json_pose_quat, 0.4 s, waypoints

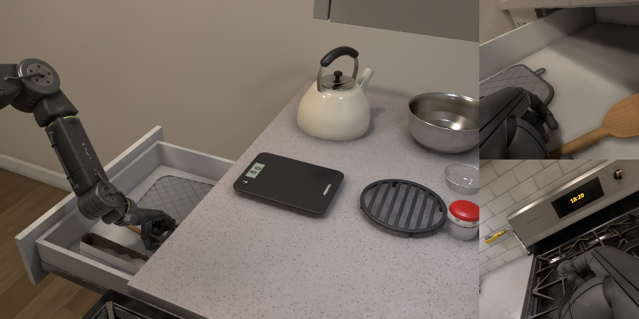R 446 17 390, 30 87 -39, 92 -37 -11, 81, tips 13 -10 103, 18 89 104, 3 90 105, -11 90 102, -24 88 86. L 414 516 10, 37 -6 -93, -17 -99 -1, 18, tips 14 -18 91, 14 -61 91, 6 -36 62, -8 -34 55, -18 -33 48. Camera 964 -161 819, -38 74 -56, 90 45 -1
{"right": {"position": [0.446, 0.017, 0.390], "rotation": [0.348, -0.705, -0.443, -0.431], "gripper": 0.081, "thumb": [0.013, -0.010, 0.103], "index": [0.018, 0.089, 0.104], "middle": [0.003, 0.090, 0.105], "ring": [-0.011, 0.090, 0.102], "little": [-0.024, 0.088, 0.086]}, "left": {"position": [0.414, 0.516, 0.010], "rotation": [0.013, 0.978, -0.084, 0.190], "gripper": 0.018, "thumb": [0.014, -0.018, 0.091], "index": [0.014, -0.061, 0.091], "middle": [0.006, -0.036, 0.062], "ring": [-0.008, -0.034, 0.055], "little": [-0.018, -0.033, 0.048]}}

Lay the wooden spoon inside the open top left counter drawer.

{"right": {"position": [0.446, 0.016, 0.390]}, "left": {"position": [0.402, 0.516, 0.075], "rotation": [0.021, 0.964, -0.080, 0.252], "gripper": 0.019, "ring": [-0.008, -0.033, 0.055], "little": [-0.018, -0.033, 0.049]}}
